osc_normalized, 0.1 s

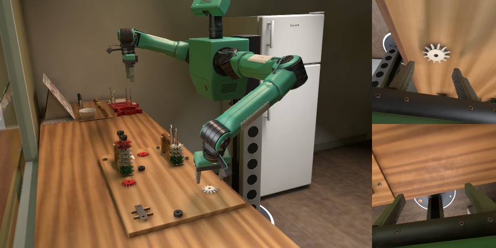R 493 -87 310, 0 0 -100, 0 -100 0, 110. L 376 665 66, -8 -46 -89, 99 -13 -2, 70. Base. Camera 768 1620 580, -30 -91 -30, -94 33 -4

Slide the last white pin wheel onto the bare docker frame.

[0.000, 0.000, 0.000, 0.000, 0.000, 0.000, -1.00, 0.005, 0.001, -0.039, 0.000, 0.000, 0.000, -0.27, 0.000, 0.000, 0.000]
